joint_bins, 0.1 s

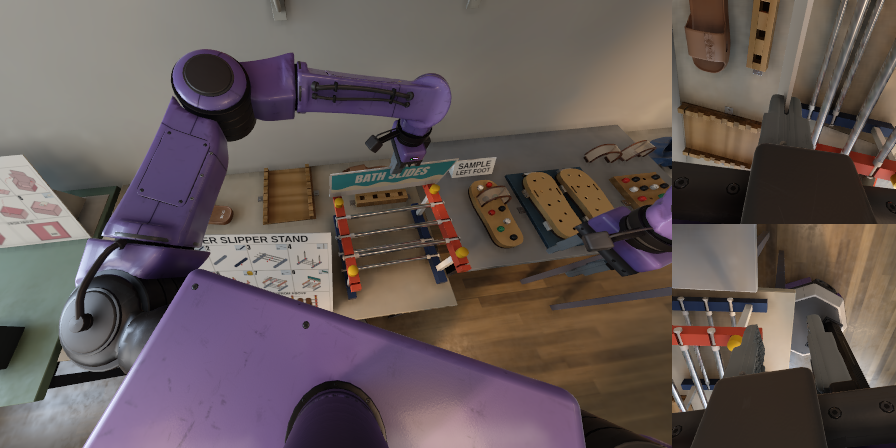R joints 98 92 93 125 -42 -123 128, 379 -380 322, 0 0 -100, -78 -62 0, 40. L joints 107 10 73 79 -50 -94 32, 540 -15 290, 13 4 -99, -89 -44 -13, 2. Torso joints 835. Base. Head 17 63. Camera 110 18 751, 43 13 -89, 30 -96 0

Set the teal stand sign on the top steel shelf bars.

128 128 128 128 128 128 128 109 127 128 129 124 131 126 125 0 128 128 128 128 128 128
